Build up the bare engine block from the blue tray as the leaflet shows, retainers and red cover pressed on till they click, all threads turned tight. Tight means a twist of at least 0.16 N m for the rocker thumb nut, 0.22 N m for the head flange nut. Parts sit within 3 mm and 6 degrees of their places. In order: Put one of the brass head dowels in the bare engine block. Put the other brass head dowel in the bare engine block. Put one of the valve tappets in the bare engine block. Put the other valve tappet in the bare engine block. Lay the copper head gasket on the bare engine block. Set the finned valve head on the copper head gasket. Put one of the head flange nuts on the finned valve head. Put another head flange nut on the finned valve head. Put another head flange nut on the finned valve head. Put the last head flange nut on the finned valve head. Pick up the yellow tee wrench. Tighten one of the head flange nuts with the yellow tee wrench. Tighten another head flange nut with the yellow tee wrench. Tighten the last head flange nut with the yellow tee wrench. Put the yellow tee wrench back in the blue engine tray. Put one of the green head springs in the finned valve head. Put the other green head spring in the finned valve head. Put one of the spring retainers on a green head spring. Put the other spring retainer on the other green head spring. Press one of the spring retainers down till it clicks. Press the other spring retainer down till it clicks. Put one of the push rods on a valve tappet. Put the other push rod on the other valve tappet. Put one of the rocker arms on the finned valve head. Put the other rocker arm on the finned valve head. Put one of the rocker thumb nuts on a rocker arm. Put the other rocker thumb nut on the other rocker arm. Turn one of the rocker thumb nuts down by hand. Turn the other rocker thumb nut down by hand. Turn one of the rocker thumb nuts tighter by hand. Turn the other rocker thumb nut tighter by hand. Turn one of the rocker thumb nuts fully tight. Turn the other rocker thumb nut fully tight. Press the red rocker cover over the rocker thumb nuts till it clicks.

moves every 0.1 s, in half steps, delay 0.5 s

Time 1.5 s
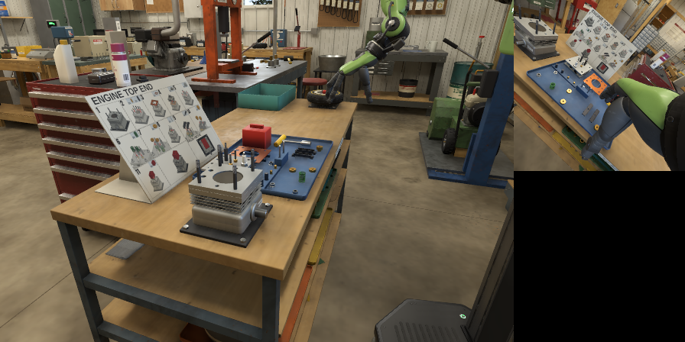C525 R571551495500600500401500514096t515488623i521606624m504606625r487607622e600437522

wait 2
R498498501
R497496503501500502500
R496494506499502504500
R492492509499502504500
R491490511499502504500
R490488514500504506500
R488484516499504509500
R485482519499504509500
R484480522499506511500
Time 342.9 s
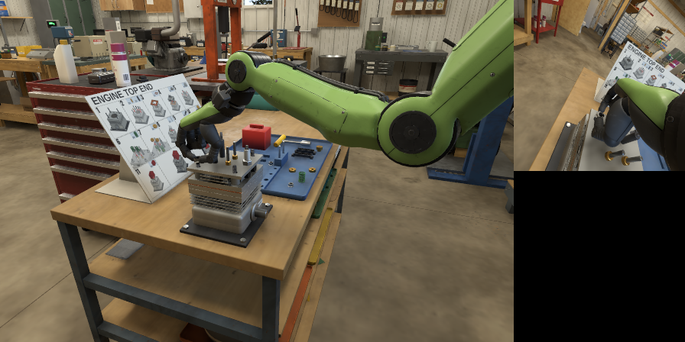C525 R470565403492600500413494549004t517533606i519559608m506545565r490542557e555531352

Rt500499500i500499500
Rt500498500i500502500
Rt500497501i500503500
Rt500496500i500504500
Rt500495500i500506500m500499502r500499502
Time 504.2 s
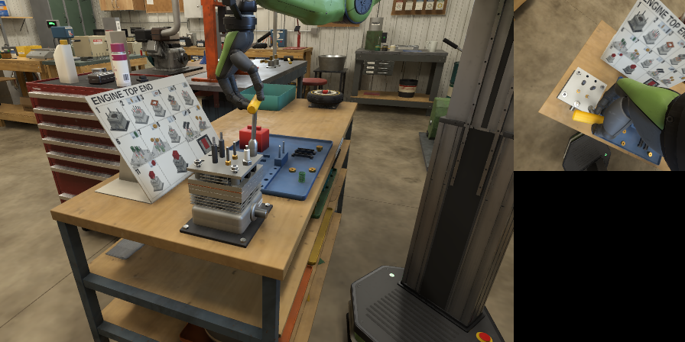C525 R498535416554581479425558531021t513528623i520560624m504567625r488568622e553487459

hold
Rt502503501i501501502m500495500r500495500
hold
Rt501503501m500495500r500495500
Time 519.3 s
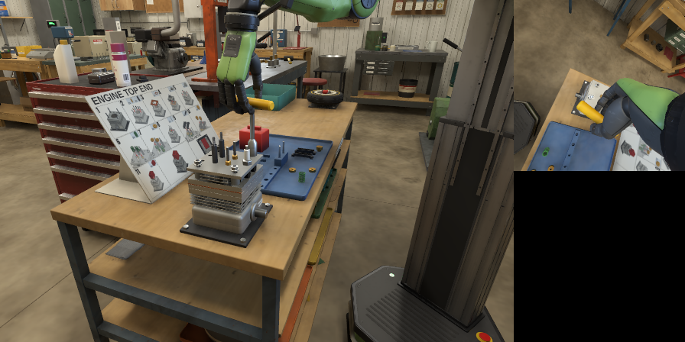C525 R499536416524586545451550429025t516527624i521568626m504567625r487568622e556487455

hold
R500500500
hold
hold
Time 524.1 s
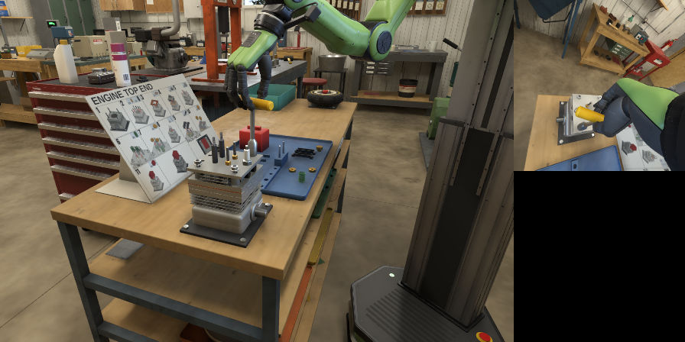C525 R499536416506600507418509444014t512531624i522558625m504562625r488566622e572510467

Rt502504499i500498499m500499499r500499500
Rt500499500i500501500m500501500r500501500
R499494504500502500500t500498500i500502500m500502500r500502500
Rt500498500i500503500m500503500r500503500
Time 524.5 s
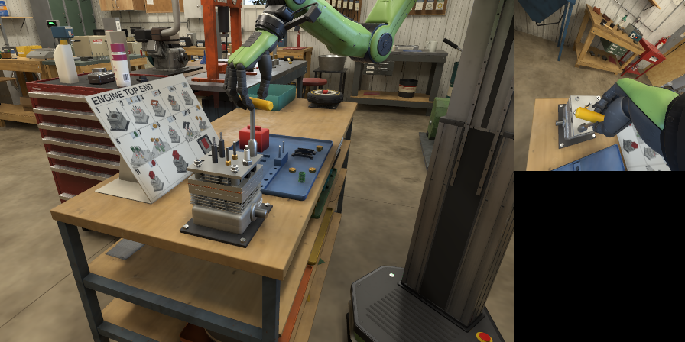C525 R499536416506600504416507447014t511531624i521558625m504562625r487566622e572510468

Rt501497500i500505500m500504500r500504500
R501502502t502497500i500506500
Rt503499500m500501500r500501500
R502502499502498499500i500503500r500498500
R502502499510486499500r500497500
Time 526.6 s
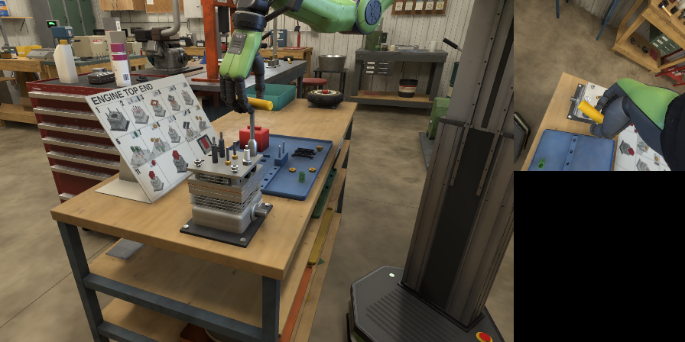C525 R499536416523589539444545431027t515526624i521567625m504568626r487568622e558492457

R502500499500500500500
hold
hold
R500500500t500505500i500496500m500494500r500494500
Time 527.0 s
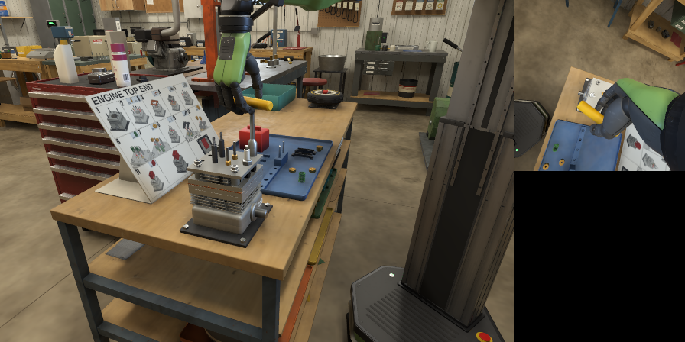C525 R499535416536580547451559437027t515526624i521567625m504568626r487568622e550475452

hold
Rt500505500i500496500m500495500r500495500
Rt500501500i500499500m500499500
Rt501506498i500497499m500498498r500496500
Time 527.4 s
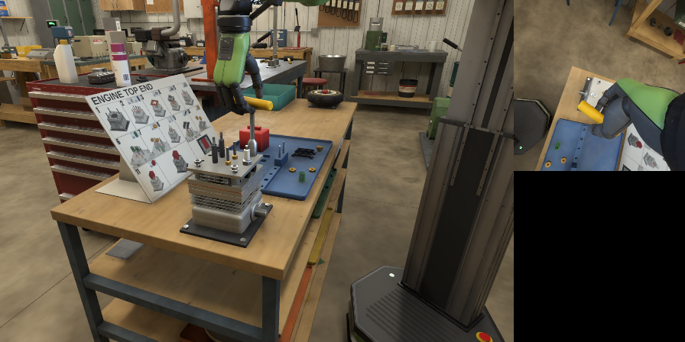C525 R499535416537580547451560437027t515526624i521567625m504568626r487568622e550473451

Rt501511496i499495498m501496498
Rt501513496i499493498
Rm500496499r500496498
hold
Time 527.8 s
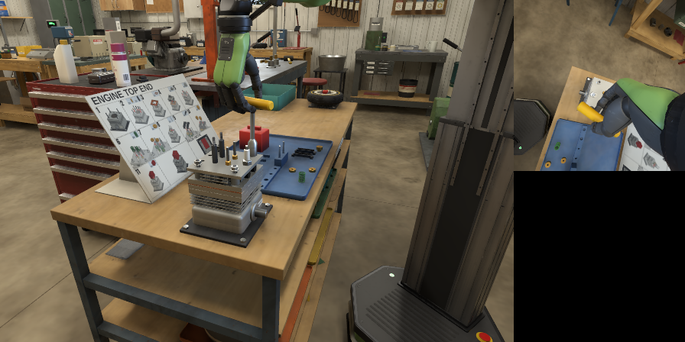C525 R499535416537580547451560437018t515530625i521564625m504563626r487562622e550474451

hold
Rr501497499
hold
hold
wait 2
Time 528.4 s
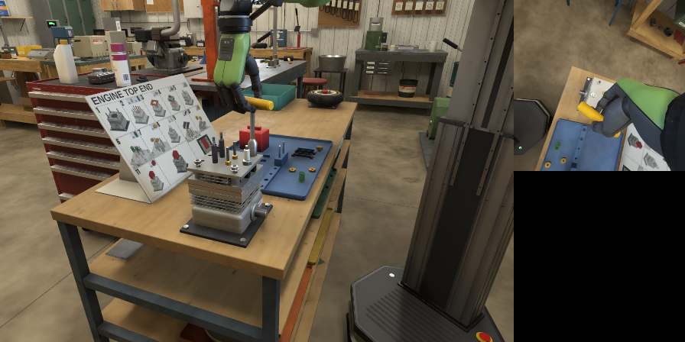C525 R499536416537580547451560437015t515532624i520562625m504562625r487560622e550474451

hold
Rt501517494i500491497m501495498
Rt501520493i500489496m501494497r500496499
R500498500500498500500t501520493m500493497
R500498500500494500500r500496498
R500494500r501495498
R500490500500504500500t501520493m501494498r501496498
R500486500500508500500
R501480502
R501474502500490500500
R504476501500470500500
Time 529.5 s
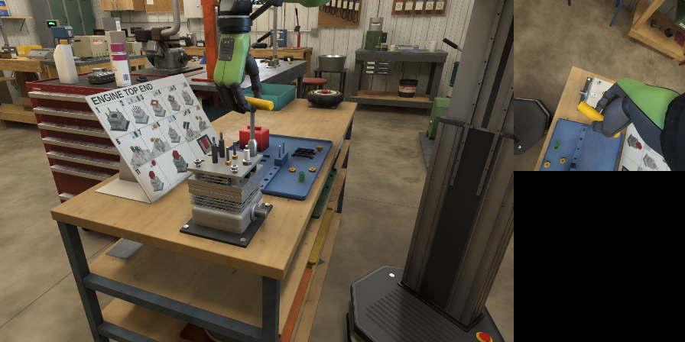C525 R499536416536580548452560436014t515532624i521562625m504561625r487560622e550473451

R506480500500448500500i500488496m500493497r500498499
R508482499499424498500
R509482501497410499500
R510482505498406501500
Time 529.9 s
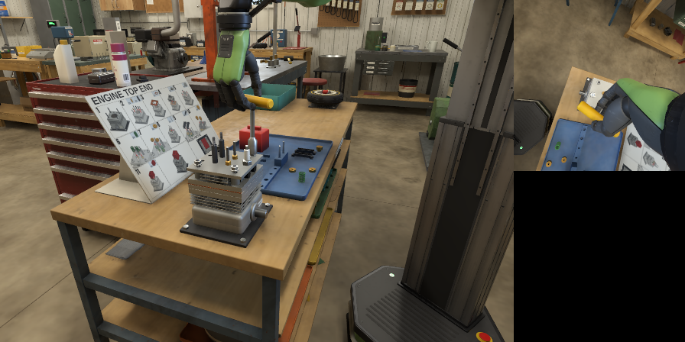C525 R499533416537580547451560437014t516533624i521563625m504562625r488560621e550474451

R511482507498404501500
R509480508498404501500
R507480508498406501500
R506482511500406500500
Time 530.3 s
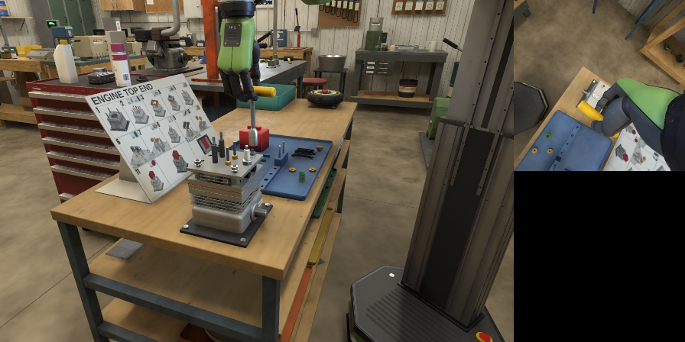C525 R499528417513580558484560421014t516533624i522563625m504562625r488560621e552477450

R498482507503406495500
R484482497507406483500
R476480491510414478500
R479482492508434481500
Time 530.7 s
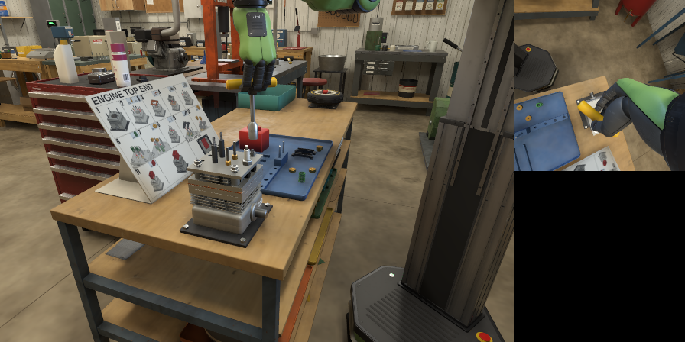C525 R499525418477581553532558425014t516533624i522563625m504562625r488560621e556483450

R488486495504458486500
R496490499500480494500
hold
hold
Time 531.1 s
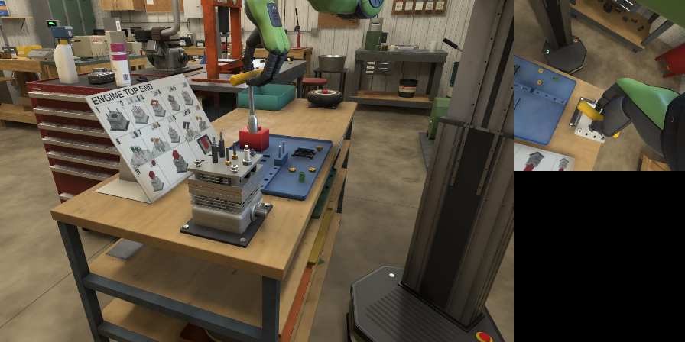C525 R498522417452583528575556465014t516533624i522563625m504562625r488560621e556483450

hold
B500500498
B500500494
R502498499 B500500492
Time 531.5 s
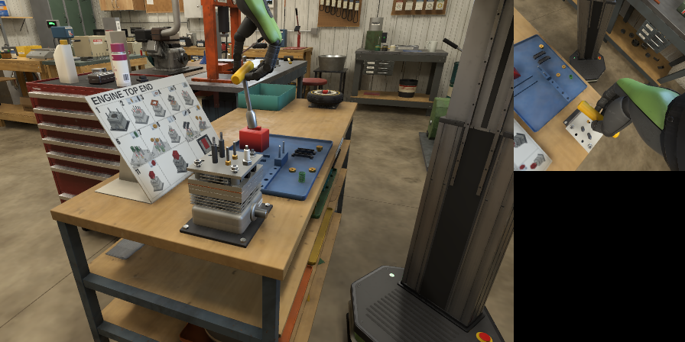C525 R495519416453587514588548496014t516533624i522563625m504562625r488560621e552472448

R503498501500500500500 B501500494
B509500498
B524500500
B539500501
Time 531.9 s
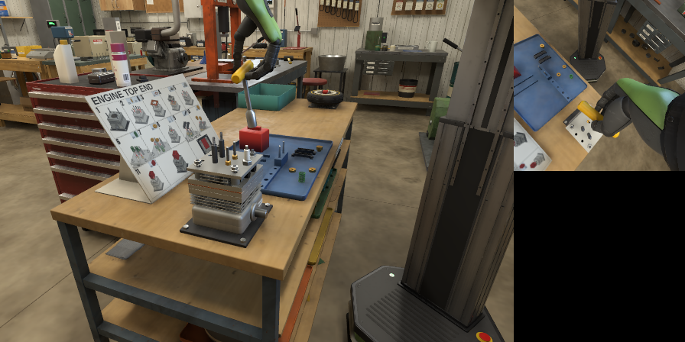C525 R495519416453587515588548495014t516533624i522563625m504562625r488560621e552472448

B549500501
Rt499519493i499488496r500499500 B553500501
B549500501
B537500501
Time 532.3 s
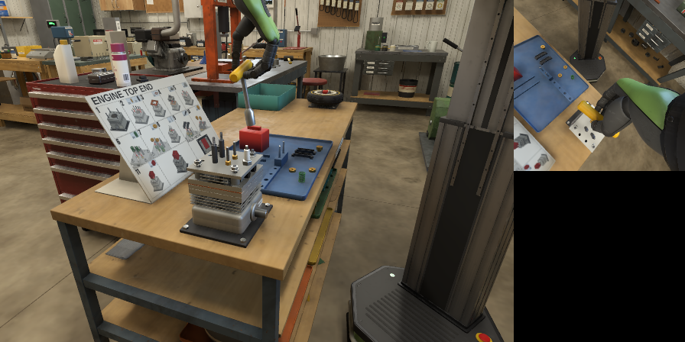C525 R494519419453587515588548494014t516533624i522563625m504562625r488560621e550472449

B521500501
Rt500519493r500497499
R510492505
hold
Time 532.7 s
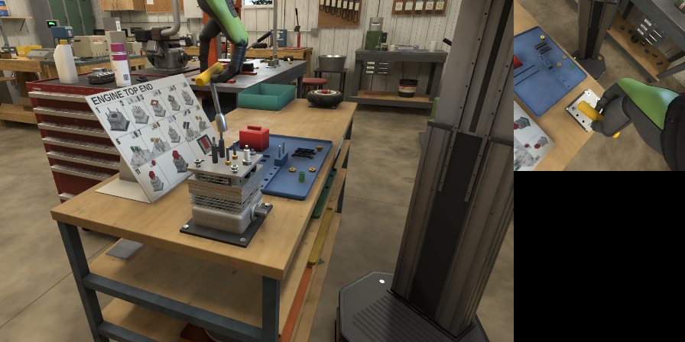C525 R476519407454587515588548494014t515533624i522562625m504562625r488560621e534472438

hold
hold
hold
hold
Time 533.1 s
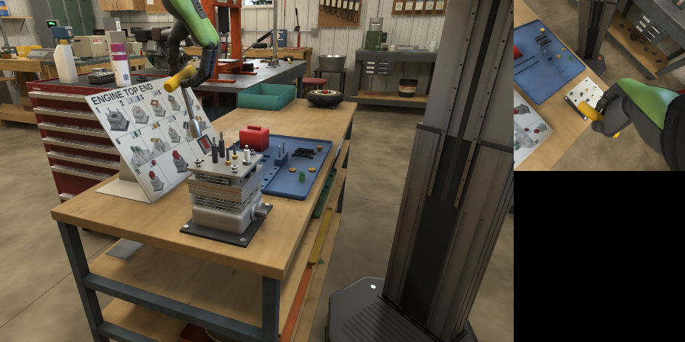C525 R467520401454587515588547494014t515533624i521562625m504562625r487560621e525472432

hold
hold
hold
R497500497497500503500
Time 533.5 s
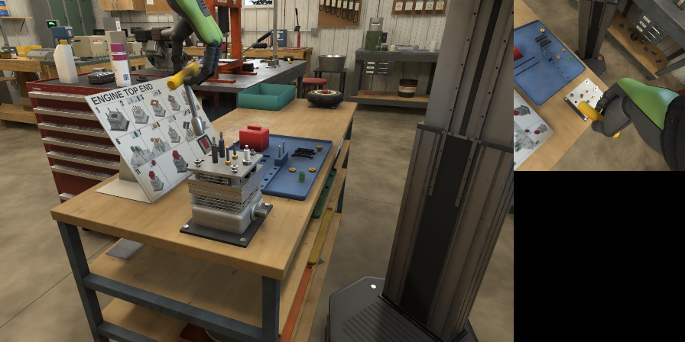C525 R468519401454587515588548494014t515533624i521562625m504562625r487560621e525472433

R497500497494500508500
R503510501492500509500
R510522505492500509500
R516534512489502512500
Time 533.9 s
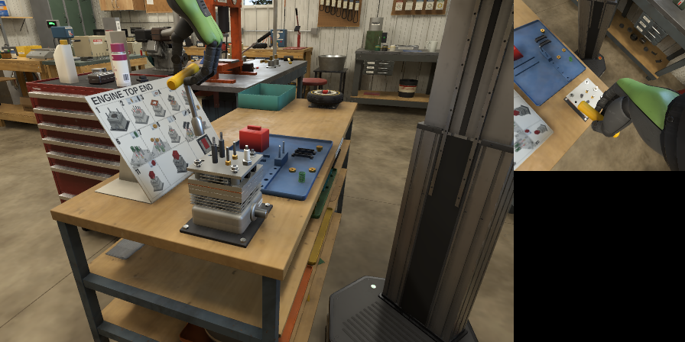C525 R468519402453587515588548494014t515533624i521562625m504562625r487560621e525472433

R519538515488502516500
R514532512491502511500
R504522505
R500512500
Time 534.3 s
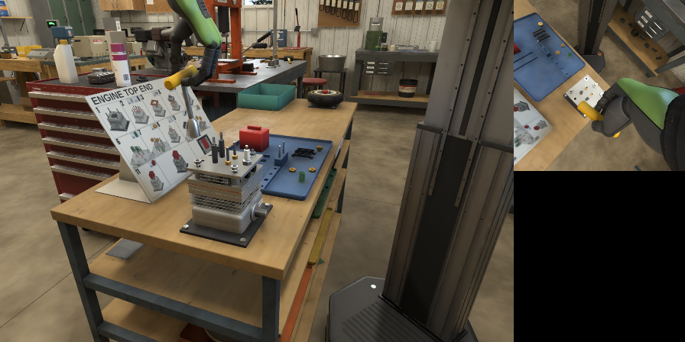C525 R468520401450586512585551492014t515533624i521562625m504562625r487560621e527477434

hold
hold
hold
hold
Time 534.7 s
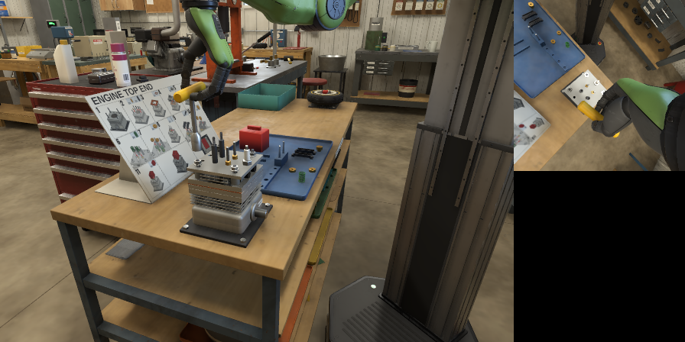C525 R471527403442581507580558487014t515533624i521562625m504562625r487560621e534492438

hold
R508508506496500506500
R516516512491500511500
R522518516488502514500
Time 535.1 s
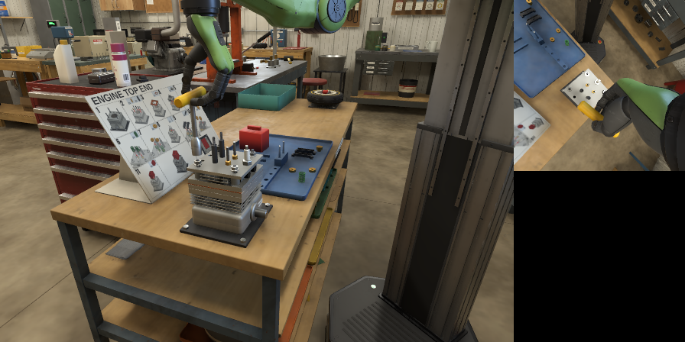C525 R471529403442581507580558487014t515533624i521562625m504562625r487560621e534492438

R519510515488502514500
R513508508492500509500
R505506503
R500506500500500500500
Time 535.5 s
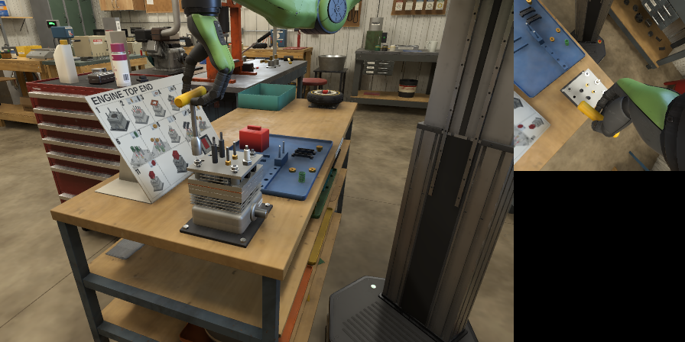C525 R472530404440580505579560486014t515533624i521562625m504562625r487560621e538497440

R498504501
R498502501
R497500499
R497500497
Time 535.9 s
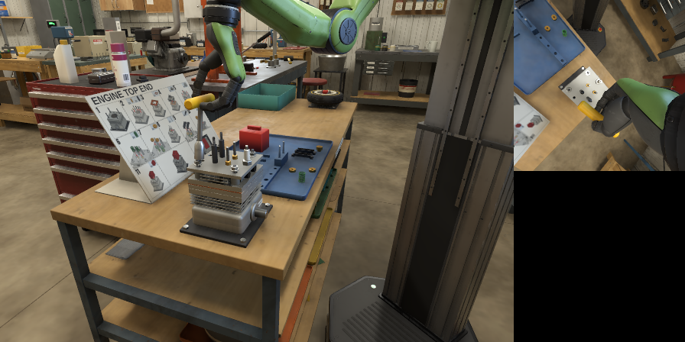C525 R475532406433575501573565481014t515533624i521562625m504562625r487560621e543504444

R494502496500502500500
R493502492501514496500
R491500490503528491500
R490500488503536489500
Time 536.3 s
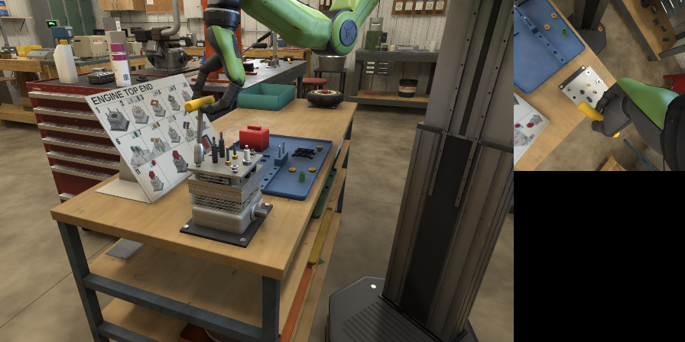C525 R474533406433575501573566481014t515533624i521562625m504562625r487560621e543504444

R489500487503538489500
R489500487505536490500
R490500488505536490500
R490500488506536492500
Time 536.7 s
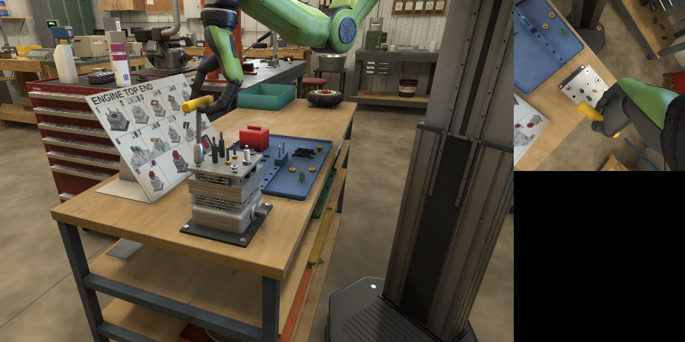C525 R473533405434575504573565478014t515532624i521562625m504561625r487560621e542502443

R490502488506538492500
R492502488504548494500
R495502491502560499500
R496500493503568501500
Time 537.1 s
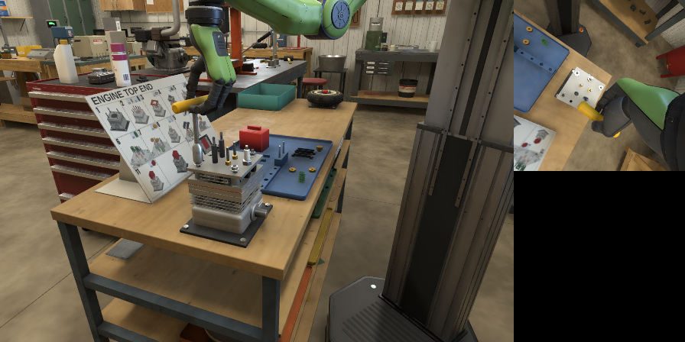C525 R472533404444580522570560461014t515532624i521562625m504561625r487560621e536494439

R494498494503574501500
R494496494503576501500
R496496495501568502500t501520493r501498500
R501498497499522503500
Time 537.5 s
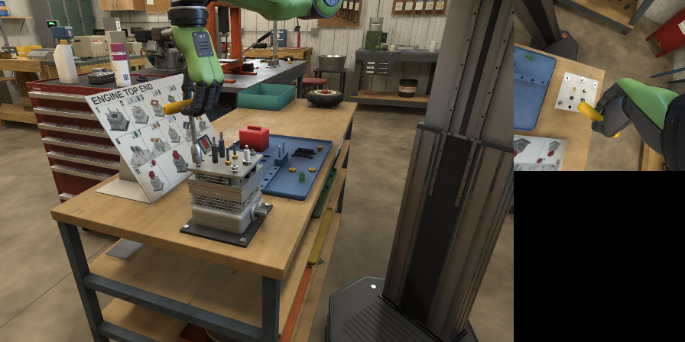C525 R470533402459582541559558443014t515532624i521562625m504561625r487560621e530484435

R506498500498472501500
R509500501498450501500
R508500504498456501500
R503500501500494500500
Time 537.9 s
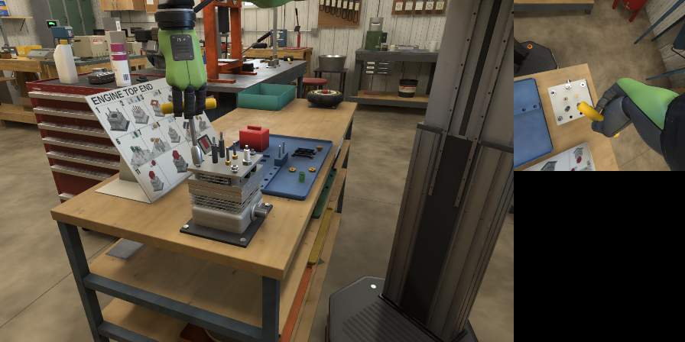C525 R470534402489580558517559421014t515532624i521562625m504561625r487560621e525473434

R496500499502530499500
R493498498502524499500
R500500500502500499500
R504500499500492500500
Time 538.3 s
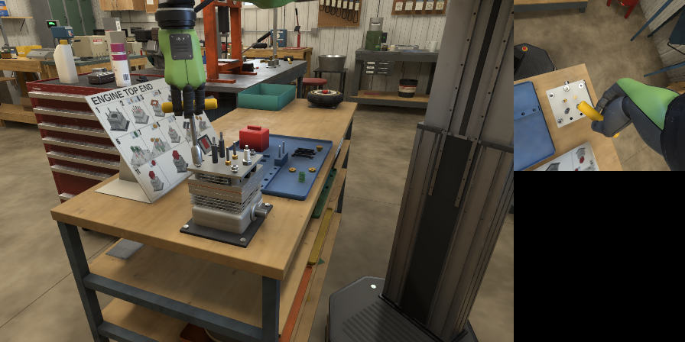C525 R470533402479581555529558424014t515532624i521562625m504561625r488560622e528480435

hold
R502498499500498500500
hold
R500498500
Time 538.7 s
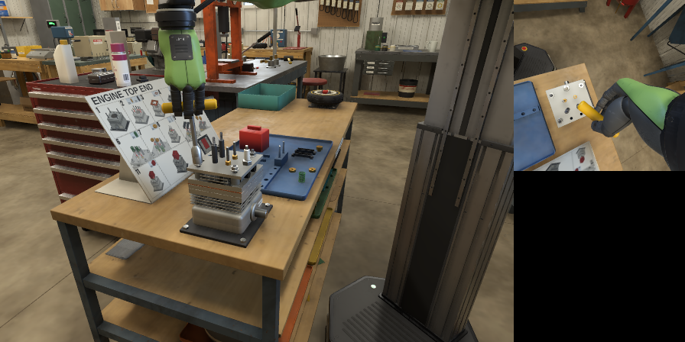C525 R470534402484581557523559422014t515532624i521562625m504561625r488560622e527476434

hold
hold
hold
hold
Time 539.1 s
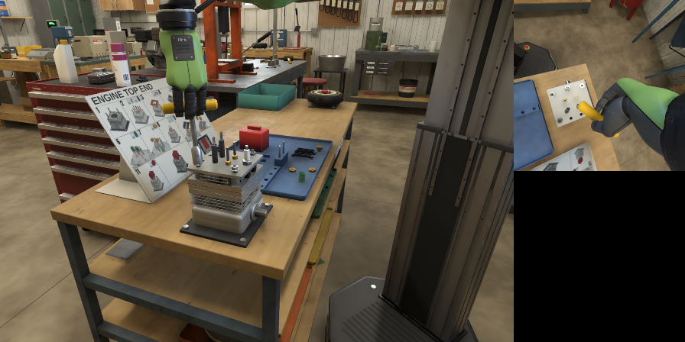C525 R470534402483581556525559423014t515532624i521562625m504561625r488560622e527477434

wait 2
R501500502t501510497i499494498m500496498
Rt501500500i500499500m500499500r500499500
Rt500499500i500501500m500502500r500502500
Rt499498500i500503500m500503500r500504500
Rt499497500i500504500m500504500r500505500
Rt499492500i500508500m500509500r500511500
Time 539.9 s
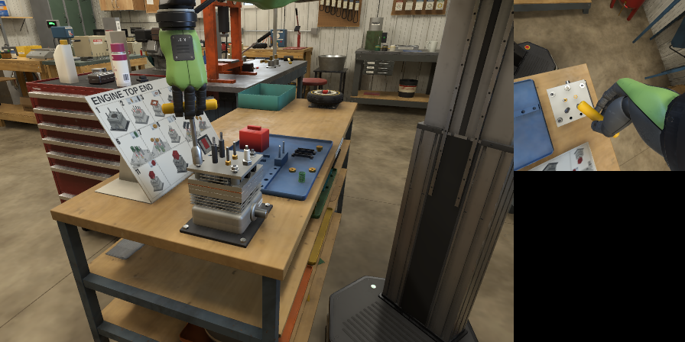C525 R470534402483581556525559423014t515532624i521562625m504561625r488560622e527477434

Rt500484500i500516500m500516500r500516500
Rt500483500i500516500m500517500
Rr500513500
Rt500494500
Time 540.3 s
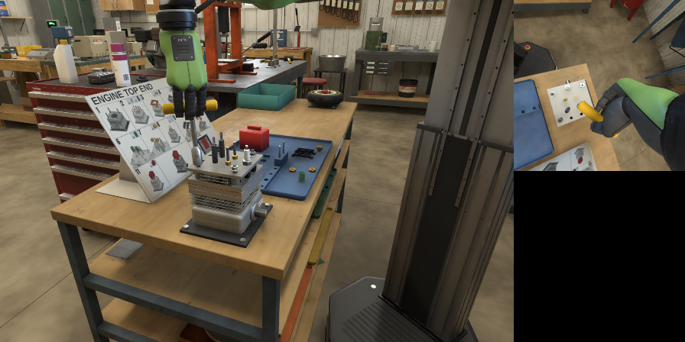C525 R470534402483581556525559423020t515530624i521565625m504564625r488562622e527477434

hold
hold
hold
hold
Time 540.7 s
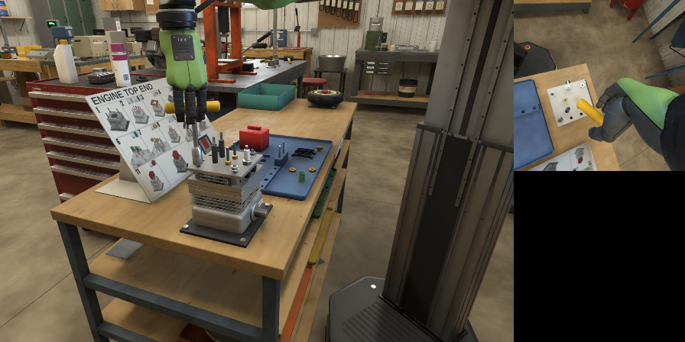C525 R470534402483581556525559423049t515516624i521580625m504579625r488577622e527477434

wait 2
R500496500
R500490500
R500482500
R500472500
R499462498500502500500
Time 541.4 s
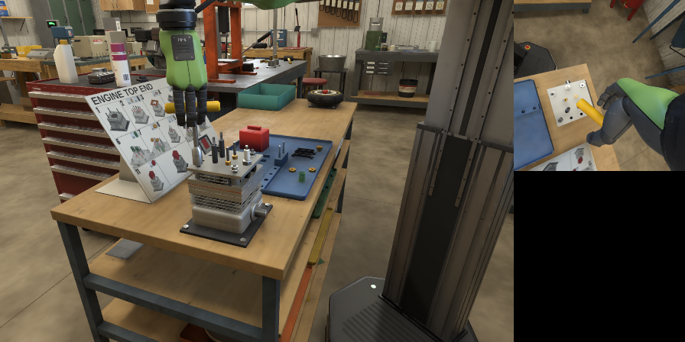C525 R470534402483581556525559423059t515510624i521584625m504584625r488585622e527477434

R499456498499506503500
R499462498497512505500
R497478497494520508500
R494492496493528511500
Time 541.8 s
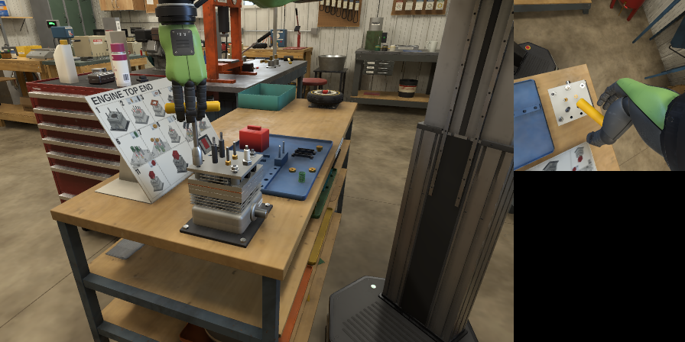C525 R470530402483581556525559423059t515510624i521584625m504584625r488585622e527477434

R494502496491532511500
R494506496488534510500
R494506496488532510500
R497506497487532511500
